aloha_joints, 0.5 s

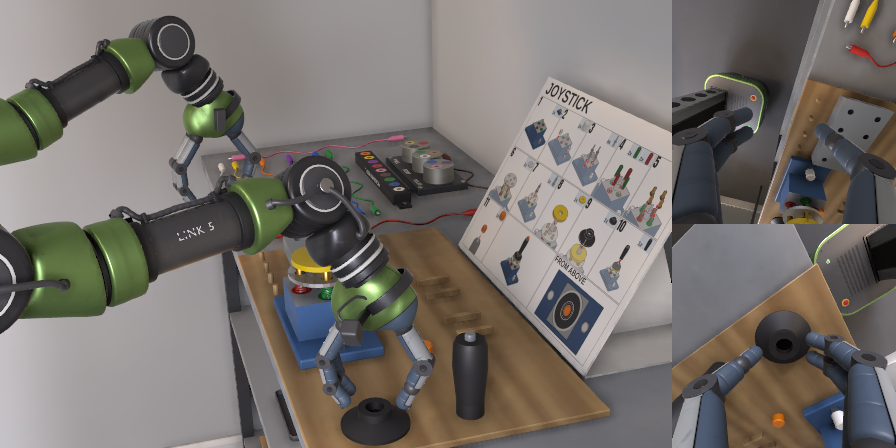R joints -22 0 91 -31 -68 -124, 493 -107 51, -3 1 -100, -88 47 3, 48, tips 0 -33 146, 12 32 146, -12 32 147. L joints 30 -14 121 12 -73 160, 383 370 141, -7 -1 -100, 98 17 -7, 68, tips 0 43 145, 12 -42 146, -12 -42 147. Torso joints 776. Base. Camera 279 -943 601, 20 91 -37, 97 -23 -6
[0.516, -0.246, 2.113, 0.211, -1.272, 2.800, 0.54, 0.000, 0.043, 0.145, 0.012, -0.042, 0.146, -0.012, -0.042, 0.147, -0.384, 0.008, 1.596, -0.536, -1.195, -2.171, 0.38, 0.000, -0.033, 0.146, 0.012, 0.032, 0.146, -0.012, 0.032, 0.147, 0.776, 0.000, 0.000, 0.000]

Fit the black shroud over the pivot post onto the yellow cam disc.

[0.515, -0.246, 2.113, 0.211, -1.272, 2.800, 0.54, 0.000, 0.044, 0.145, 0.012, -0.042, 0.146, -0.012, -0.042, 0.146, -0.385, 0.012, 1.549, -0.546, -1.156, -2.144, 0.23, 0.000, -0.022, 0.146, 0.012, 0.023, 0.146, -0.012, 0.023, 0.147, 0.776, 0.000, 0.000, 0.000]
